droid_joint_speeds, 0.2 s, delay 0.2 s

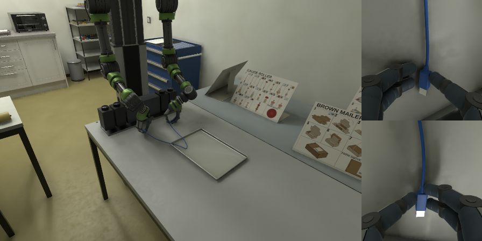R joints -2 4 79 37 -97 70, 450 -140 756, 0 0 -100, 38 -93 0, 8, tips 0 -14 145, 12 11 146, -12 11 146. L joints -4 1 75 55 -91 71, 408 66 741, -8 -28 -96, -26 -92 30, 17, tips 0 18 145, 12 -15 147, -12 -16 147. Torso joints 689. Base. Camera 1477 -537 1479, -72 46 -51, 53 85 3

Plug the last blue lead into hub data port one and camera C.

[0.00, 0.00, 0.00, 0.00, 0.00, 0.00, 1.00, 0.000, 0.000, 0.000, 0.000, 0.000, 0.000, 0.000, 0.000, 0.000, -0.19, -0.05, 0.14, -0.21, 0.16, 0.18, 0.88, 0.000, -0.005, 0.001, 0.000, 0.000, 0.000, 0.000, 0.000, 0.000, 0.000, 0.000, 0.000, 0.00]
